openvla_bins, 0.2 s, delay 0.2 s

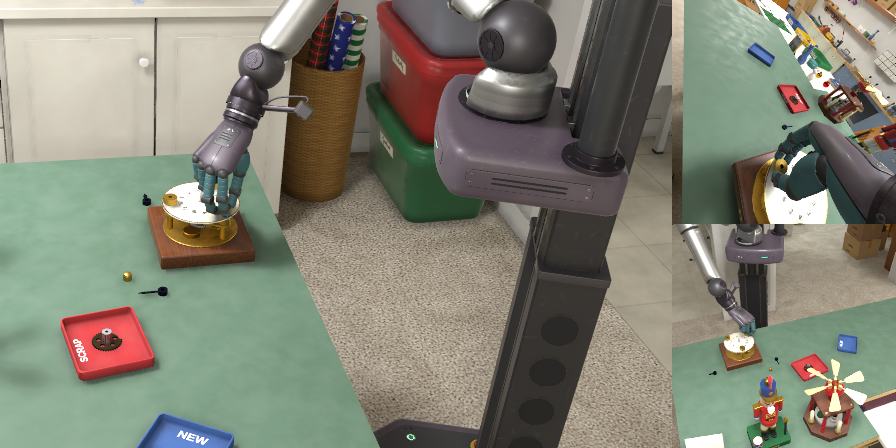R -183 -32 1653, -10 84 54, -47 44 -77, 15, tips 16 31 124, 24 60 125, 6 61 126, -9 40 62, -21 40 56. Base. Camera 977, 11 -84 -54

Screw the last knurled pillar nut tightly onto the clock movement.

127 129 127 118 200 175 0 129 130 127 128 128 128 127 127 128 128 129 127 128 129 127 128 128 128
